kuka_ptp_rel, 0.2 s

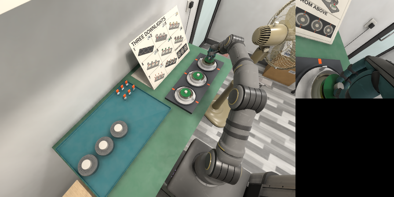R joints 72 41 9 59 6 45 -20, 336 -541 71, 0 0 -100, 64 -77 1, 8, tips 13 29 104, 20 50 106, 4 48 105. Torso joints 479. Base. Camera 234 185 688, 34 -38 -86, -80 -60 -5

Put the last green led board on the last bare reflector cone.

PTP_REL {A1 0.25, A2 -0.26, A3 0.20, A4 0.81, A5 0.26, A6 -0.67, A7 -0.25}
GRIP(0.0)
SET_index({index_x -0.2, index_y -1.0, index_z -0.5})
